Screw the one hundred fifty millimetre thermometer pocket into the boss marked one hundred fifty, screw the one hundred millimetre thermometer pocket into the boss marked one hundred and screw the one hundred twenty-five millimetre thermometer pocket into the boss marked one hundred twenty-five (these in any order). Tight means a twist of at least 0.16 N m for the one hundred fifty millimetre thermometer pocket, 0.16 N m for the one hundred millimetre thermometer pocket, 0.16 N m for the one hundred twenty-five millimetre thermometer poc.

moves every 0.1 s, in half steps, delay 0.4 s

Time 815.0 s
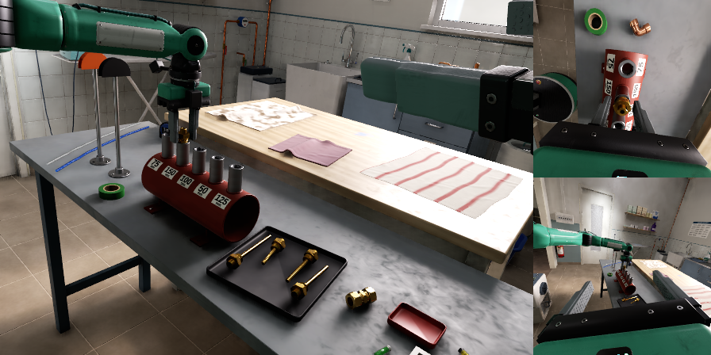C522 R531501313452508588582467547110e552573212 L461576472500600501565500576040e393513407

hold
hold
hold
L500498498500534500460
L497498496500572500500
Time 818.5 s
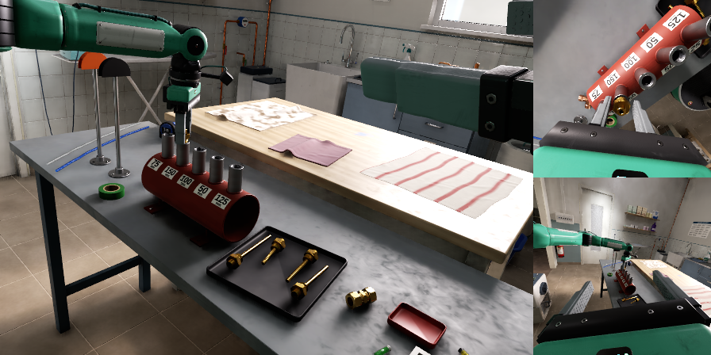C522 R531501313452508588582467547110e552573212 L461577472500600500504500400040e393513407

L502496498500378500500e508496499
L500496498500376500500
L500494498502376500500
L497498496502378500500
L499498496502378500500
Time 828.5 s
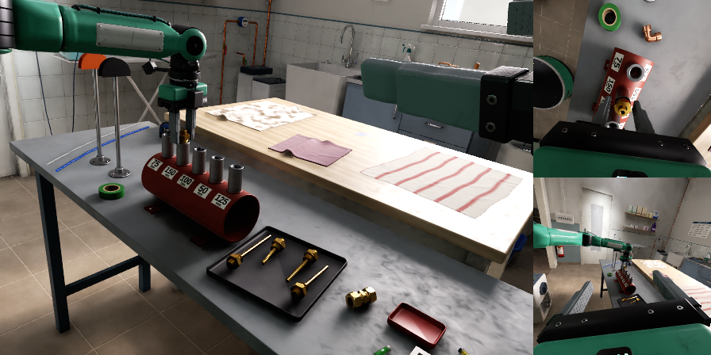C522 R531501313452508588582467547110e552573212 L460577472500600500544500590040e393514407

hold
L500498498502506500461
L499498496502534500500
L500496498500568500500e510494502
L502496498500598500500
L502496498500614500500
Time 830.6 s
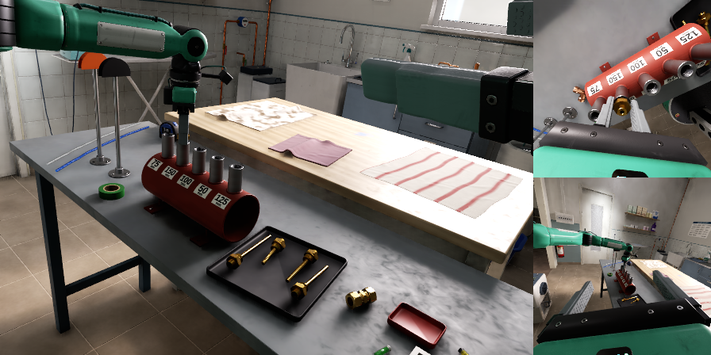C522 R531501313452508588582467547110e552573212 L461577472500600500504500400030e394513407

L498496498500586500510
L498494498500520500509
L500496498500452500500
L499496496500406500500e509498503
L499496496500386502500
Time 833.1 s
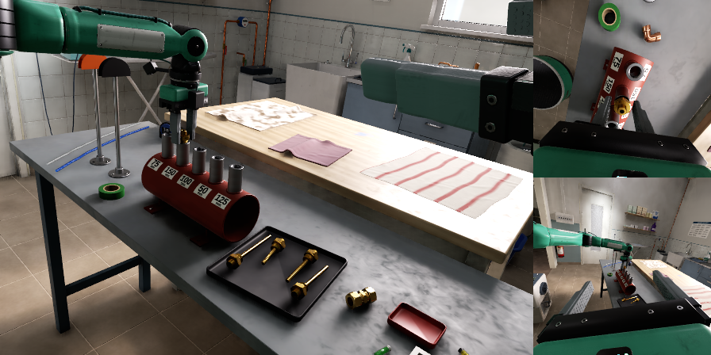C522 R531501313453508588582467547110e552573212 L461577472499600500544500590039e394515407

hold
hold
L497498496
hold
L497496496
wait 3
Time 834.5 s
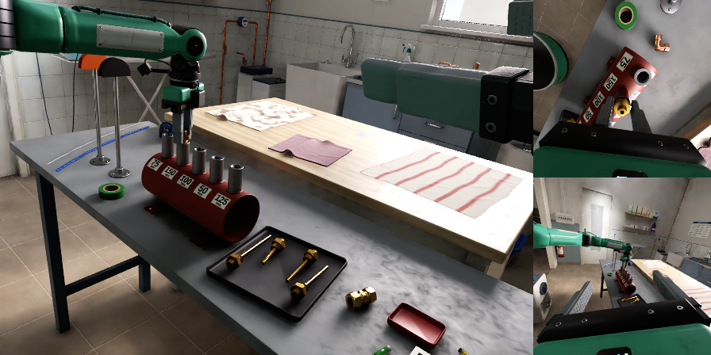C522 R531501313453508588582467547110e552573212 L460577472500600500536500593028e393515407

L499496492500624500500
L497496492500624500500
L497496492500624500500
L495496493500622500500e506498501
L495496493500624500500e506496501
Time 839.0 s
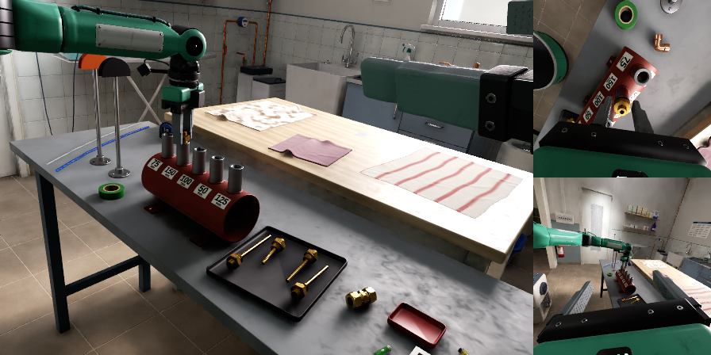C522 R531501313453508588582467547110e552573212 L460577472500600500536500593030e393514407

L497498494500622500500
L497498494500624500500
L497496494498622500500
R499498494 L495496495498622500500e508498501
L495496495500624500500
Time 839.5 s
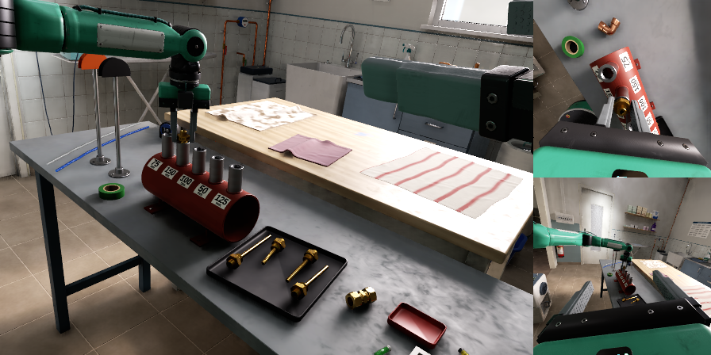C522 R531501313453508588582467547110e552573212 L461577473500600500599500514030e394514407

L493496495500624500500
L493496495498622500500e508496501
L493496495498622500500
L493496497500624500500
L493496497500624502500
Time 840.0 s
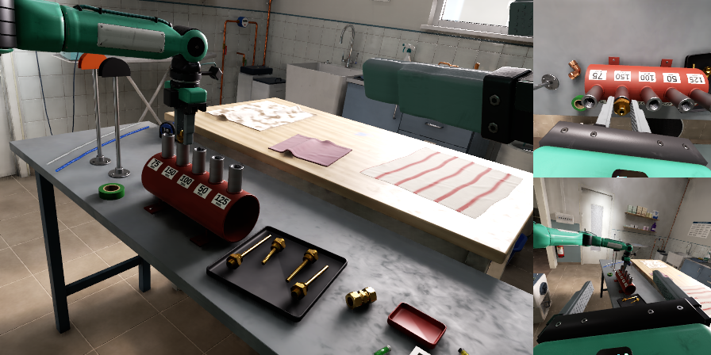C522 R531501313452508588582467547110e552573212 L461577472500600500556500417030e394514407

L493496497500622502500e508500501
L494496499500620500500
L494496499500610500500
L494496499500588500510e506494501
L494496499500522502500
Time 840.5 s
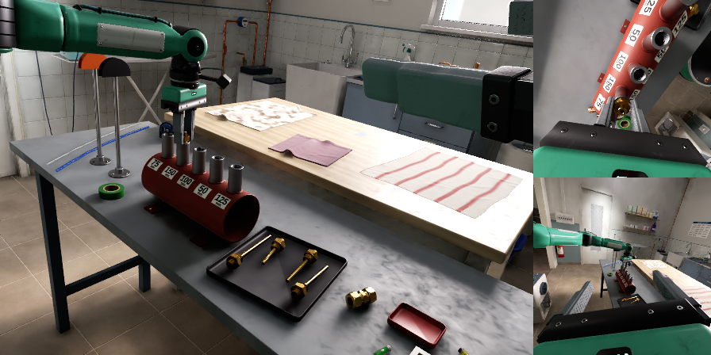C522 R531501313452508588582467547110e552573212 L461577472500600500450500414030e394514407

L498496498502452500500
L501496496502404500500
L499496496500384500500
R499500496 L499496496500378500500
L500498498500378502500e512502500
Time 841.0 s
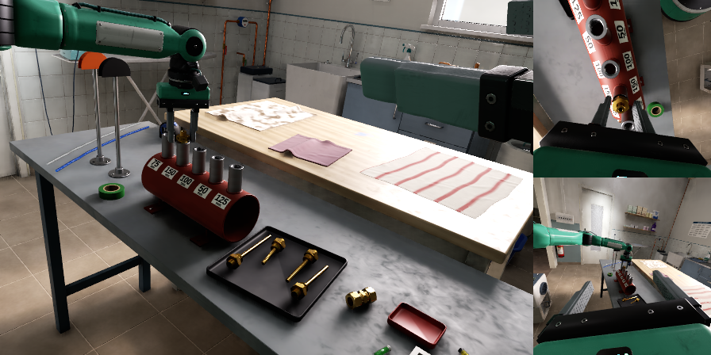C522 R531501313452508588582467547110e552573212 L460577472500600500410500457040e393513407

L500498498500376502500
L499496496500376500500
L499498496500378500500e506498501
L499496496500378500500
L500496498500376502500
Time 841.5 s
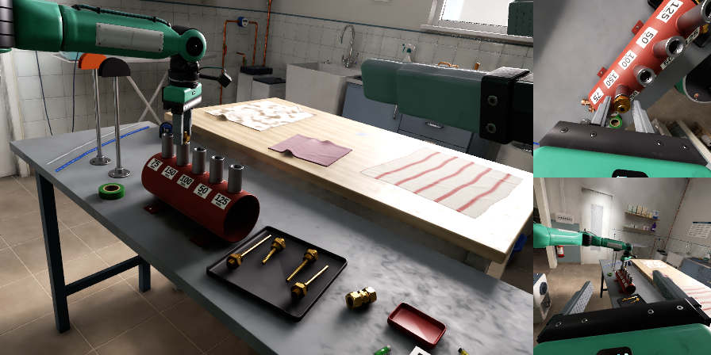C522 R531501313453508588582467547110e552573212 L460577472500600500492500400040e393514407

L499496496500376502500
L499498496502378502500
L499498496502378500500e504496501
L499498496502378500500
L500494498500378500500
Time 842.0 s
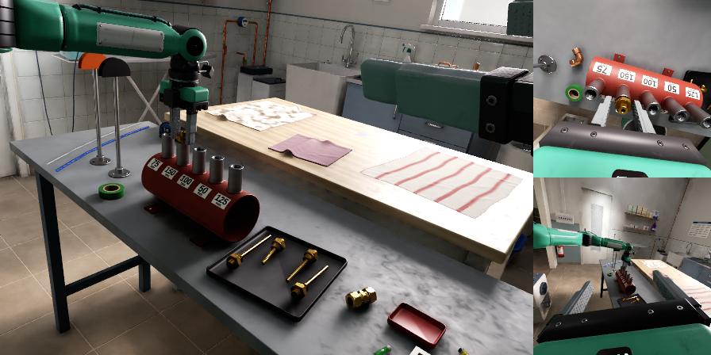C522 R531501313453508588582467547110e552573212 L460577472500600499587500450040e394514407

L500496498500378500500
L498498498500380500500
L499498496502390500500
L499496496502408500500e506500501
L499496496500444500500
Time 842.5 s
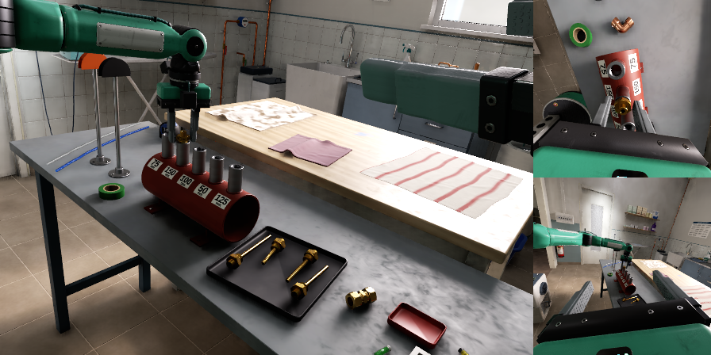C522 R531501313453508588582467547110e552573212 L460577472500600500583500555040e394514407

R499498496 L499496496500478500500
hold
hold
L500498498500536500460
L500498498500574500500
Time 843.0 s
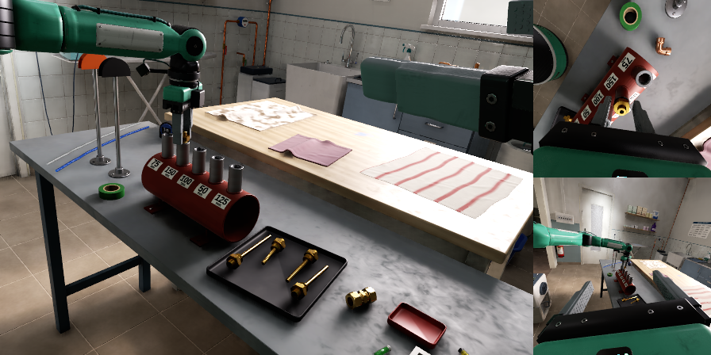C522 R531501313453508588582467547110e552573212 L460577472500600500521500598040e393514407

L499498496500602500500e506494501
L499498496500614500500
L499498494500620500500
L499498494500622500500
L499498494498624500500
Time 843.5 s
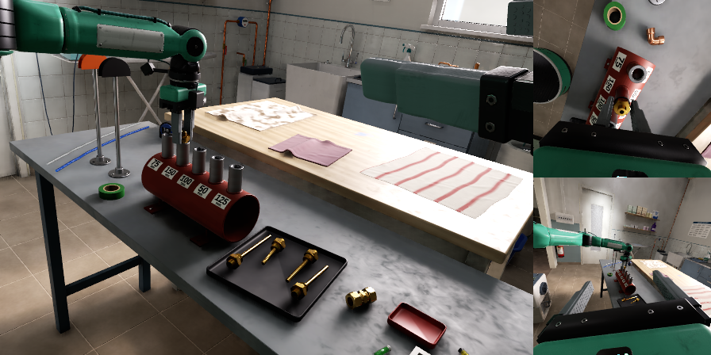C522 R531501313453508588582467547110e552573212 L460577472500600500553500585031e394515407

L497498492498626500500e508498501
L497498492498622500500e508496501
L495498493498622500500e508500501
L495496493498624500500e508502501
L495496493498624500500e508502501
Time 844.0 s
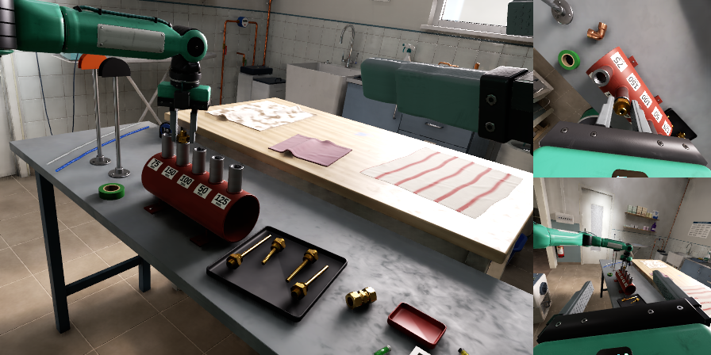C522 R531501313453508588582467547110e552573212 L461577473500600500600500492030e394514407

L493496495500624502500e509500503
L493496495500622502500
L493496497498622500500
L491496497498622500500e508496501
R499498496 L491496497500624500500
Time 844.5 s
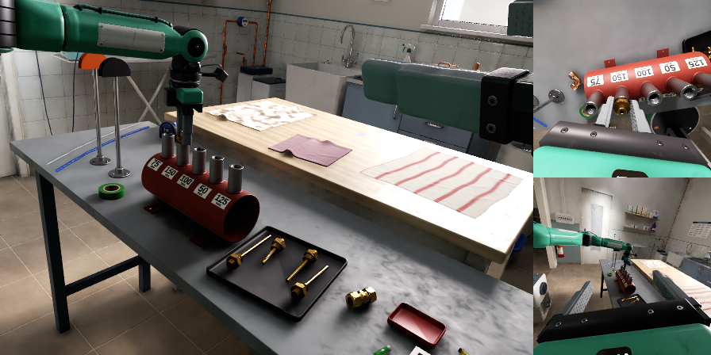C522 R531501313453508588582467547110e552573212 L461577472500600500536500407030e394513407

L492496499500620502500
L494496499500610502500
L494496499500586500510
L494496501500522500509
L496496499500452502500e510498500
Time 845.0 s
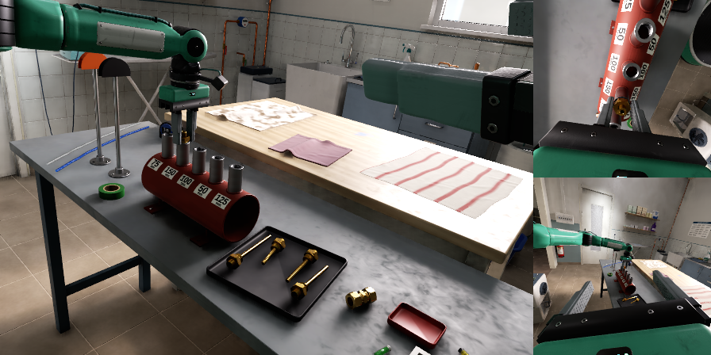C522 R531501313452508588582467547110e552573212 L461578472501600500432500427031e393513407

L501496496502406502500
R501498496 L501496496502386502500
L499498496500378500500e506498501
L500496498500376500500
L498496498502376500500
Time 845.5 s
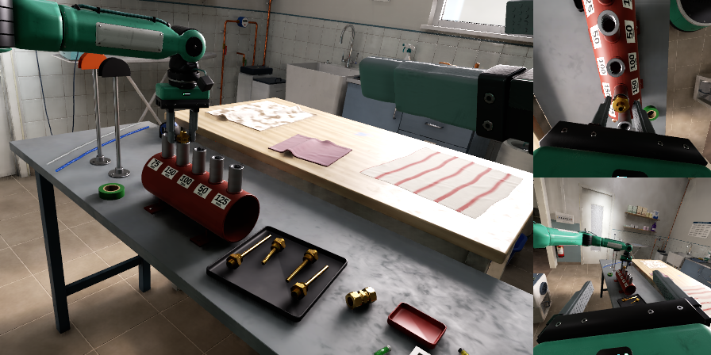C522 R531501313452508588582467547110e552573212 L460577472500600500418500443039e393513407

L499496496502378500500
L499496496500376500500
L501496496500376500500e510498500
L499498496500378500500
L500498498500378500500
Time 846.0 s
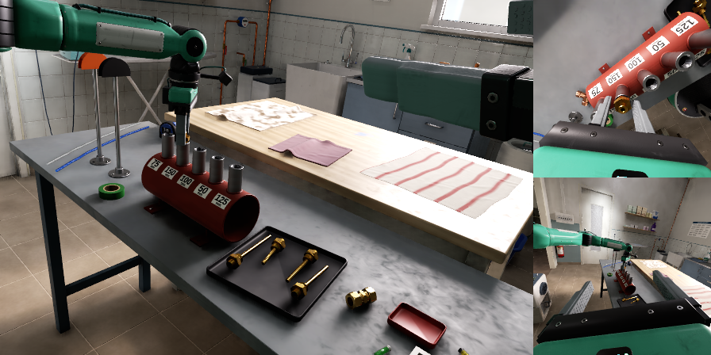C522 R531501313453508588582467547110e552573212 L460578472500600500514500401039e393513407

L498498498500376500500
L499498496500376502500
L499496496500376500500e506496501
L501496496502378500500
L500494498502378500500
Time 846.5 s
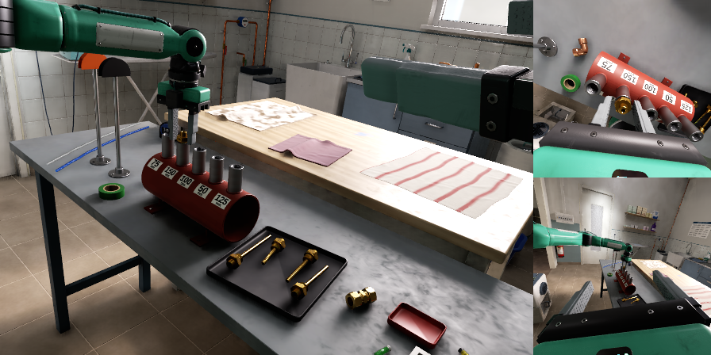C522 R531501313453508588582467547110e552573212 L460578472500600500595500469039e393514407

L499498496500378500500
L497498496500388500500
R499500496 L499498496500406502500
L500496498502444500500
L500496498502480500500
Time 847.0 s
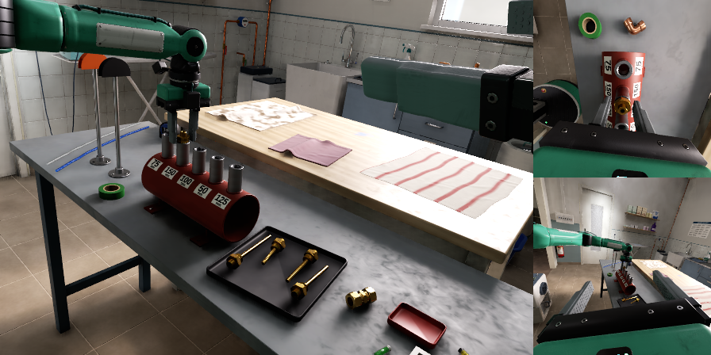C522 R531501313453508588582467547110e552573212 L460577472500600500570500572039e393514407

hold
L499498496
hold
hold
L499496496500536500461e506492501
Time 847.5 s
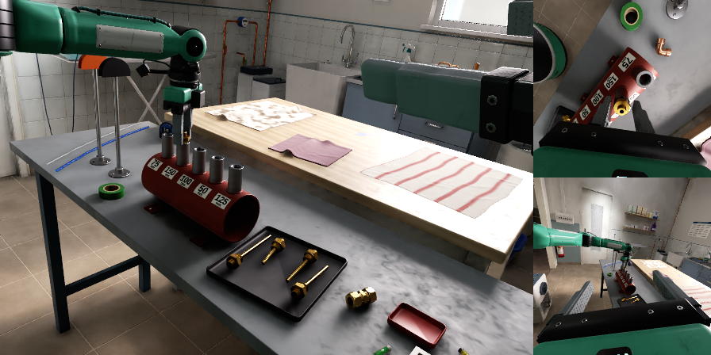C522 R531501313453508588582467547110e552573212 L460577472500600500521500598039e393515407

L499496496498572498500
L501496494498600498500
L501496494500614500500
L501496494500622500500
L501496492498626500500e510494500
L498496490498628500500
L499496492500628500500
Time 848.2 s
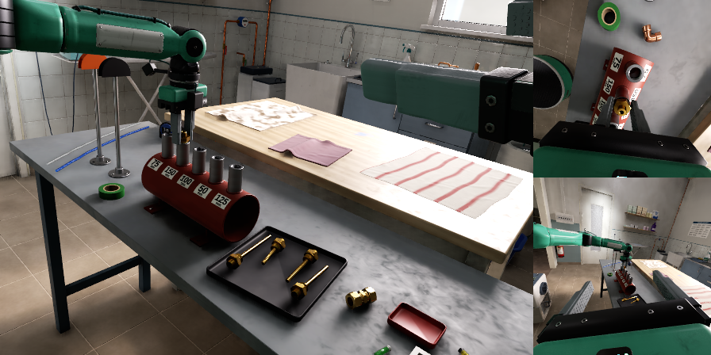C522 R531501313453508588582467547110e552573212 L460578472500600500560500580030e393514407

L497494492498624500500
L497494492498624498500
L497494492498624500500e510498500
L495494495500624500500e508496501
L497496496500624500500
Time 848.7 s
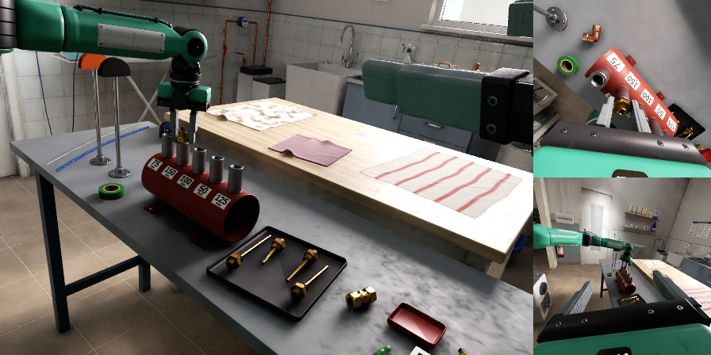C522 R531501313453508588582467547110e552573212 L461578472500600500598500482030e394514407

L500496498500622500500
L504496497500624500500e512496502
L504496497500626498500
R501498496 L505496495500626498500
L507496491498624498500
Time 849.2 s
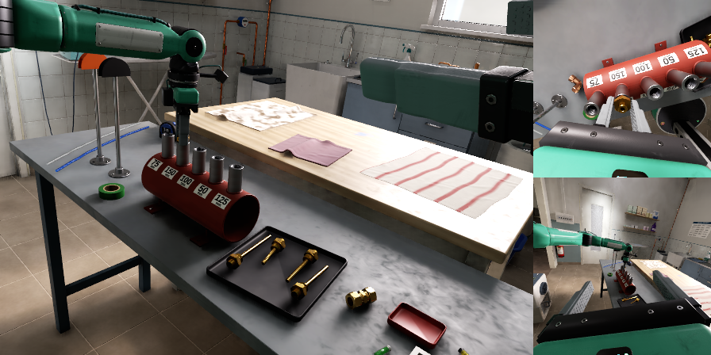C522 R530501313452508588582467547110e552573212 L460578472500600499527499404030e393514407

L510496486498616498500
R501498492 L511496480496592499510e510500500
L510494472494528499500e512500502
L505492477496456501500e512500502
L497498494498406500500e512500502
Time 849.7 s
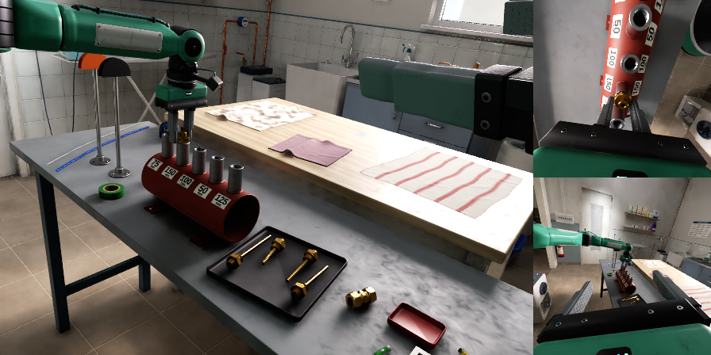C522 R530501314453508588582467547110e552573212 L459578474499600501426500432030e393513407

L498502502498386500500
R499498504 L500500502500380500500
L500498498500378500500
L499494494500378500500
L499494494500376502500e510502500
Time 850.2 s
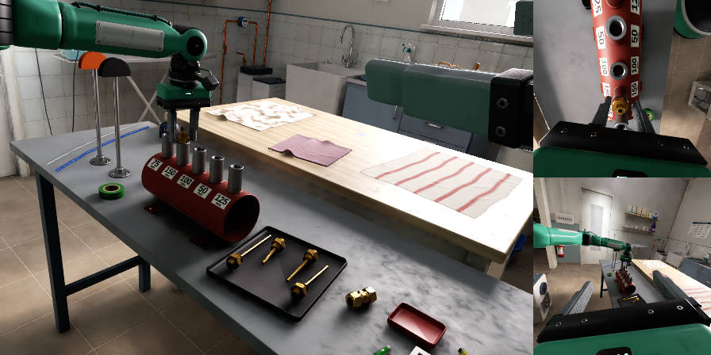C522 R531501312453507588582467547110e552573211 L461577471500600500425500434040e393513407

R499498496 L499498496500378502500
L500498498500378500500
L498498498500376500500e506500501
L500496498500378502500
L500496498500378502500
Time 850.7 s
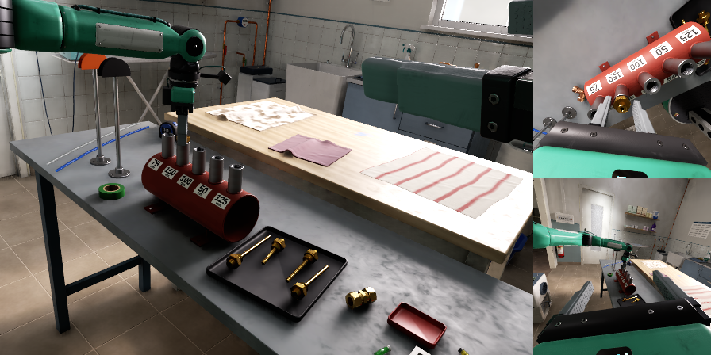C522 R531501313452508588582467547110e552573212 L460577472500600500526500403040e393514407

L499498496502378502500
L499496496502376500500e504500501
L499496496500376500500
L499496496500378500500
R499500496 L499498496500380502500
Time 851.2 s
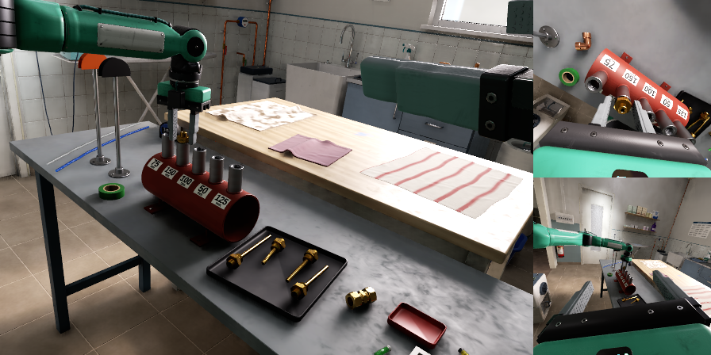C522 R531501313453508588582467547110e552573212 L460578472500600499598500481040e394514407

L500498498502390502500e506496501
L500498498502406500500
L499494496502444500500
L499496496500480500500
hold
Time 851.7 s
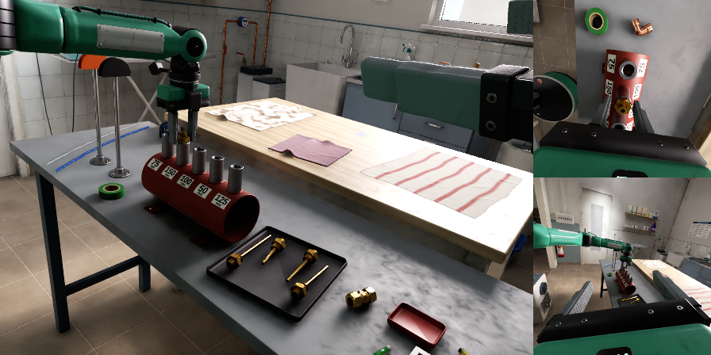C522 R531501313453508588582467547110e552573212 L460577472500600499561501579040e394515407

hold
L497498496500512500460
L497498496500528500500
L497496496500558500500
L499496494500588500500
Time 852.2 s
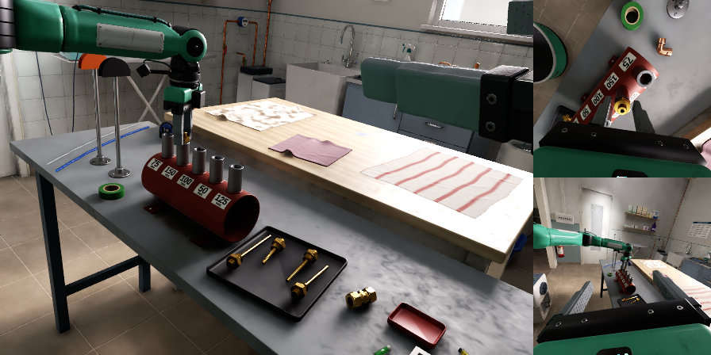C522 R531501313453508588582467547110e552573212 L460578472500600500521500598040e394514407

L501496494500604498500
L503496491500608498500e508500501
L502496488498608500500e510498500
L502496488498608500500e510498500
L498496488498608500500e508502501
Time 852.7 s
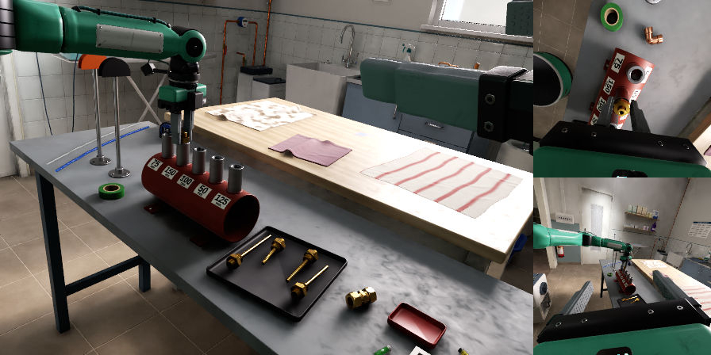C522 R531501313452508588582467547110e552573212 L460578473500600500556500583030e393514407

L496496490498608500500e508500501
L497496492498608502500e512498502
L495496495500608502500
R500498498 L497496496500606500500
L497496496500606500500
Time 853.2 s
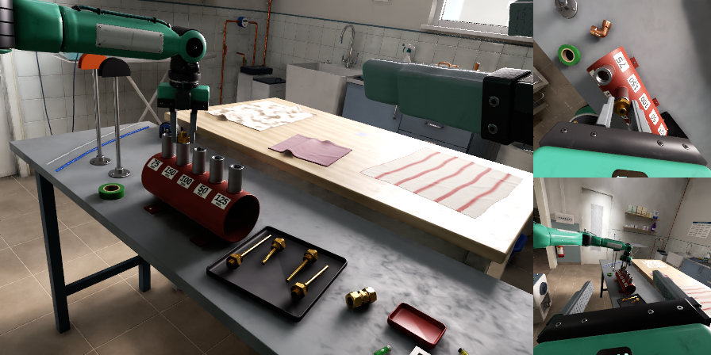C522 R531501313453508588582467547110e552573211 L461578472501600501600499502030e393514407

L498496498500608502500
L498496498500608500500e510494502
L500496498500606500500
L502496498500608498500
L508496497500608498500
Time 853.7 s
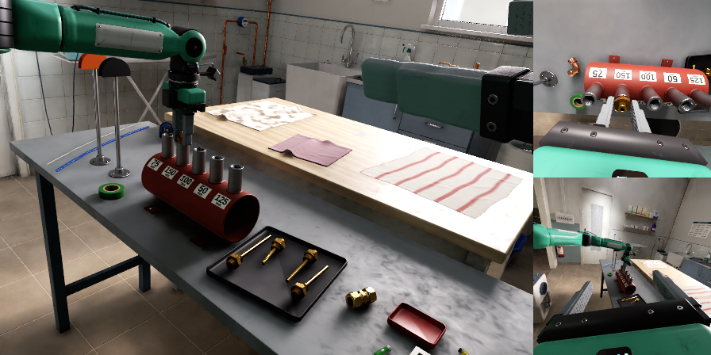C522 R531501313452508588582467547110e552573212 L460578472500600500559500419030e393514407

R502500498 L509496495500608498500
L517496489498610498500
R503498491 L520496483496608499500e514498502
L523496476493592497500e516498501
L521496466493570497500e510504500
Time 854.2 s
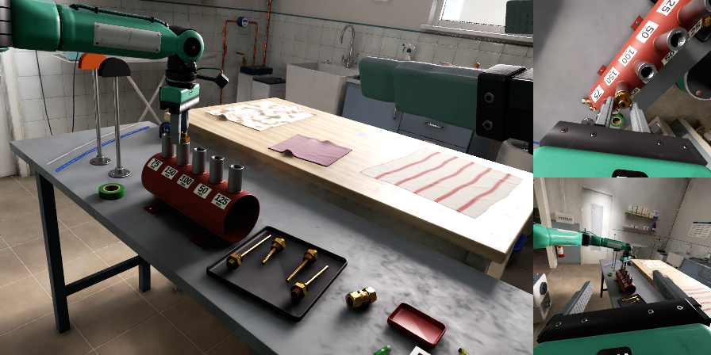C522 R530501313452508588582467547110e552573212 L458578473499600500469500405030e393513407

L518496461491542497500e510504500
Le512506500
L513496455490508500500
hold
hold
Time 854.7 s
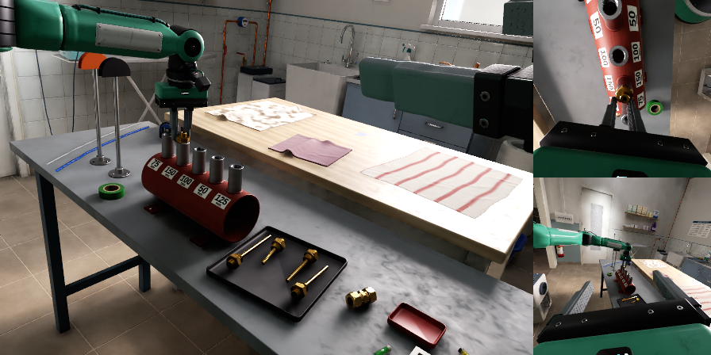C522 R531501314453508588582467547110e552573211 L458578477500600504410501456018e393512407

L513496453488520500500
L513496453488530500500
L513496453486526500500
hold
hold
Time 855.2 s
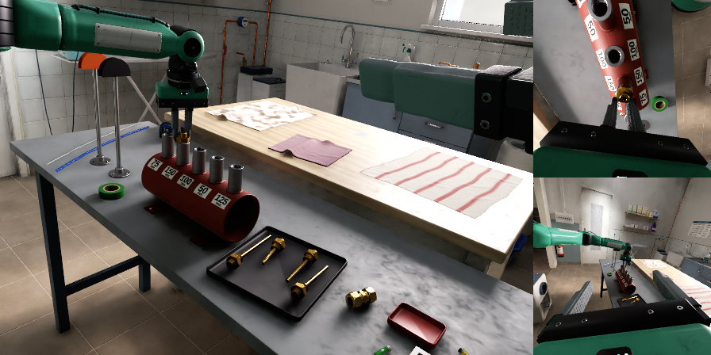C522 R531501314453508588582467547110e552573210 L459578477500600505408502462017e392512407

R500496486
L508496450486508500500
L508496450486526500500
L508496450486546502500
L508496448486540502500
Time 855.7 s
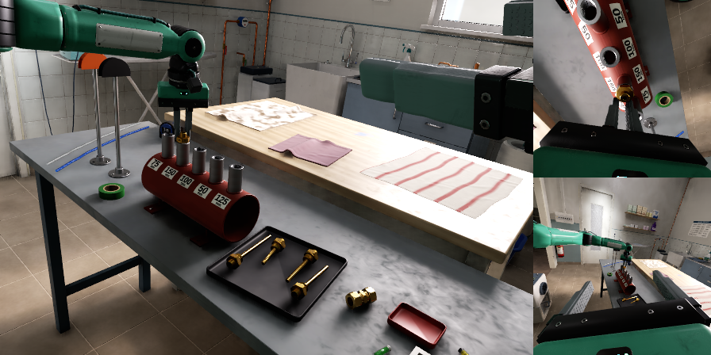C522 R531501314453508588582467547110e552573211 L459578478500600506404502473012e392512407

hold
hold
R498496486
L508496448484502502537
L510496448486476502500
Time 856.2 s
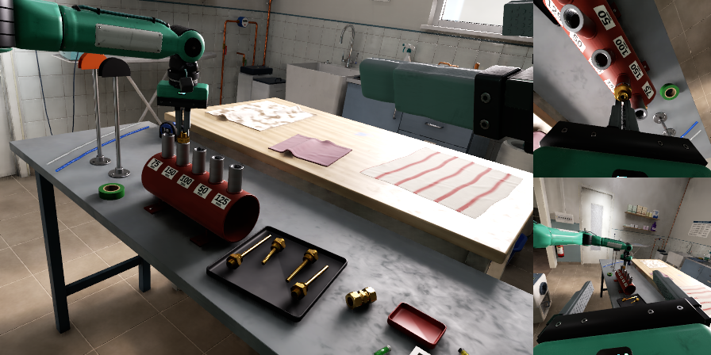C522 R531501314453508588582467547110e552573210 L459578478501600506400502493003e392512407

L510496448486440500500
L523498452487410496500e529508504
L544498459489394494500e535504505
L548498468491396493500
L547498475493412491464
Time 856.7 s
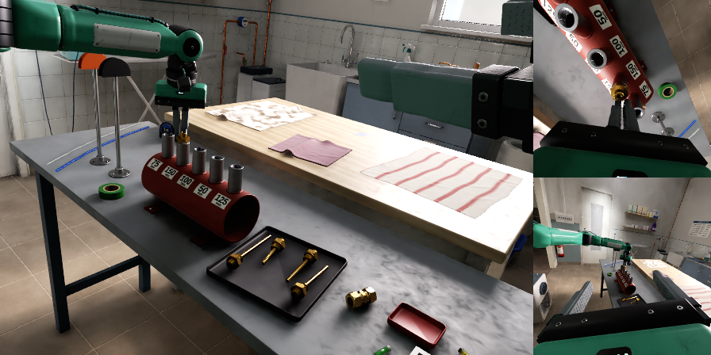C522 R530501314452508588582467547110e552573211 L457578478499600506401500487014e391512407

L544498483493454491500
L535498480493500493500
L533498479495536491500
L533498477495554491500
L530498473493562491500
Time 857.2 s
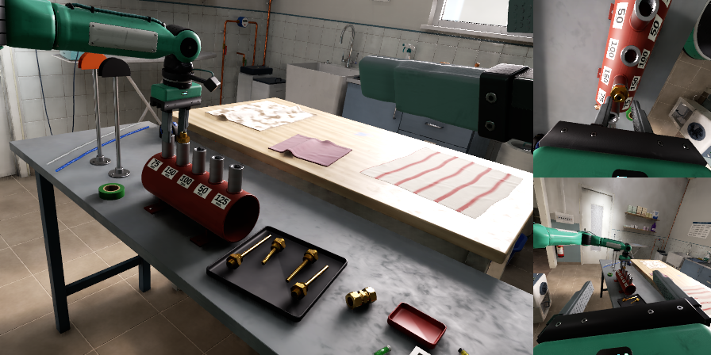C522 R530501313453508588582467547110e552573211 L456577474497600503448501415027e392513407

L530496469493566493500
L527496467491566495500e512498500
L527496463491562495500
L524496458491544497500
L519496455
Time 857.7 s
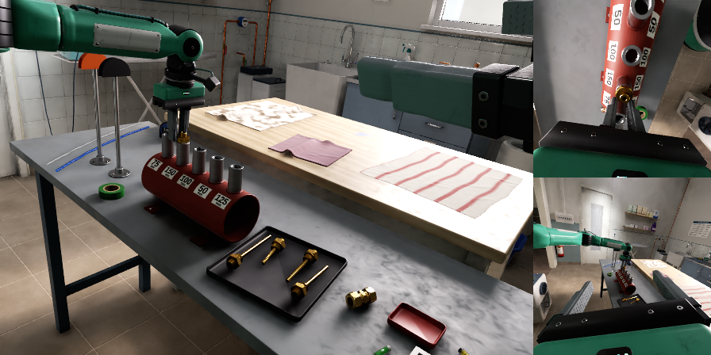C522 R530501314453508588582467547110e552573211 L457578476497600503429500429018e393513407

hold
L515496451488506498500
hold
hold
L513496451486470498534
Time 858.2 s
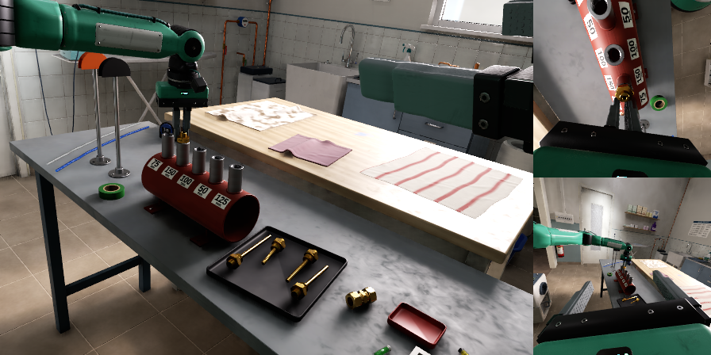C522 R531501314453508588582467547110e552573211 L458578478499600506408501462009e392512407

L515496451486432498500
L520496456489402496500
L528496471491390495500
R507502503 L509502493491392497500e523502503
R498500510 L497506505495412497461
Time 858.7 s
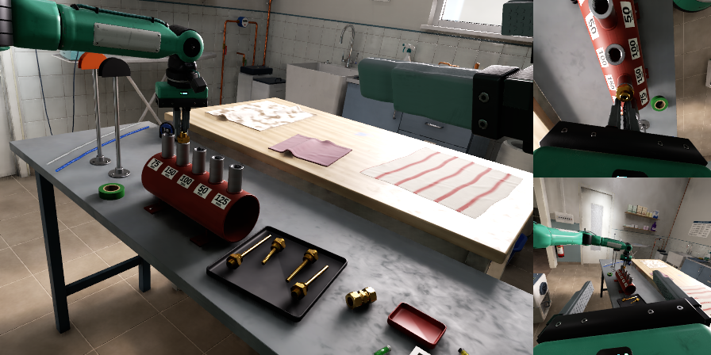C522 R530501314452508588582467547110e552573211 L458578477499600505411502455017e391512407

R491498507 L491502505498458498500
L491498497498508500500
R497498494 L491498497500556500500
R499498496 L491498497500590500500
R499498496 L493498497500606500500
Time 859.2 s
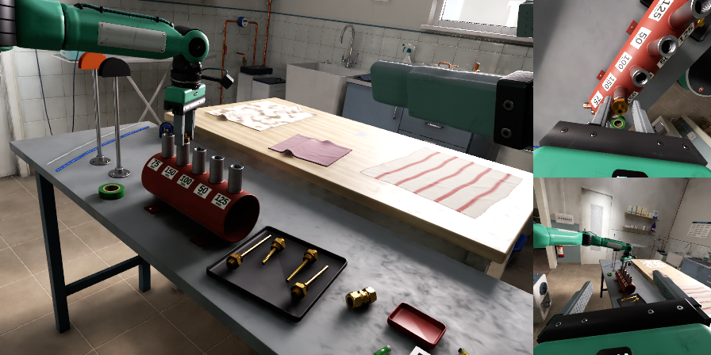C522 R532501313453508588582467547110e552573212 L461577472500600501479501402032e394513407

R501498494 L499498494500608502500e510498500
L501496492502594502500
L500496490500572500500
L498496490498540500500
R499498494
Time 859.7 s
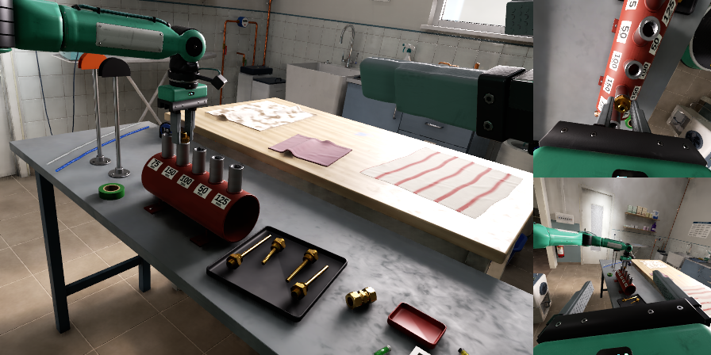C522 R531501314452508588582467547110e552573212 L460578472501600499437500422030e393514407

hold
R497498496
L499496496500500500500
hold
hold
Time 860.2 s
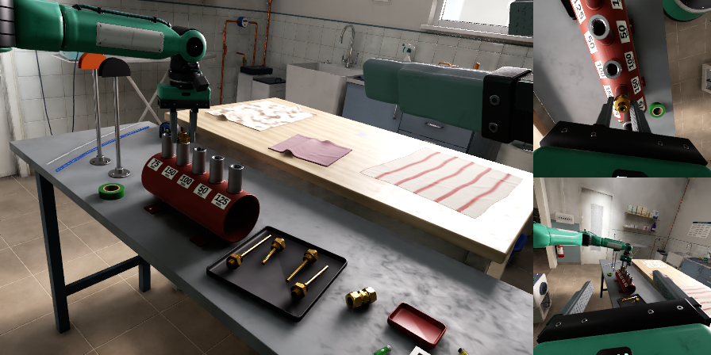C522 R531501313453508588582467547110e552573211 L460578473501600500407501462030e393513407

hold
L497496494500474502510
L497496492500442502509
L497496494500426502500
L499498496500432500461
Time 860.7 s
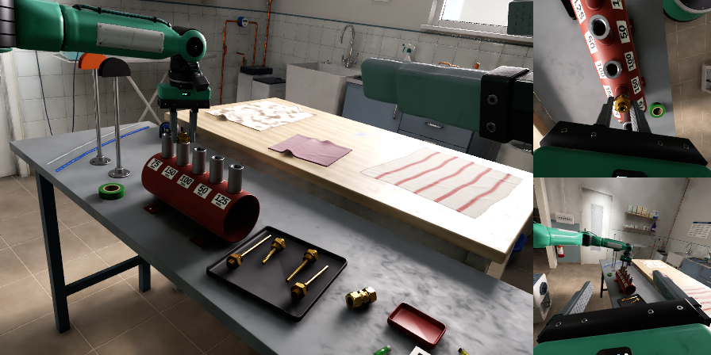C522 R531501313453508588582467547110e552573211 L460578473501600500407501462030e394513407

L499498496500466500500
L497498494500506500500
L497498494500534500500
L497498494498546500500
L499498492498534502500
